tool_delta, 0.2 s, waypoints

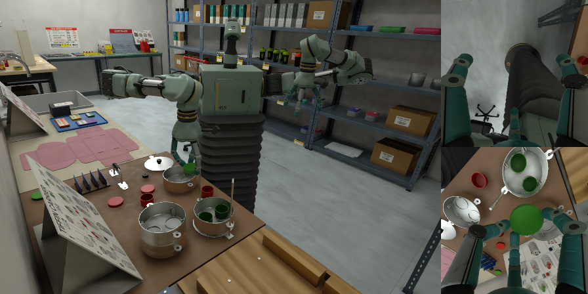R -92 421 750, 0 100 0, -44 0 -90, 43, tips 0 -16 147, 51 29 148, -12 7 146. L 346 313 1049, 0 100 0, -44 0 -90, 142, tips 0 82 147, 71 -41 147, -71 -41 147. Base. Camera 1499, 2 43 90, 100 -4 0

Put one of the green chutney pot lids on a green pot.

R555475473500500470486t500502499i495498501m504500499 L500500500500500500500 B500500500
